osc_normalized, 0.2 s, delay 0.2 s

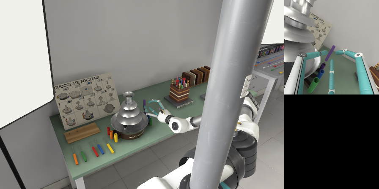R 731 -420 148, 99 2 -10, 2 -100 -2, 32, tips 0 -22 199, 19 11 199, -19 11 199. Base. Camera -152 229 907, 70 -48 -52, -56 -83 1

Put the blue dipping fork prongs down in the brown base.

[-0.190, 0.127, 0.062, 0.466, 0.042, -0.050, 0.81, 0.000, 0.019, -0.005, -0.024, -0.014, -0.005, 0.024, -0.013, -0.005, 0.000, 0.000, 0.000]
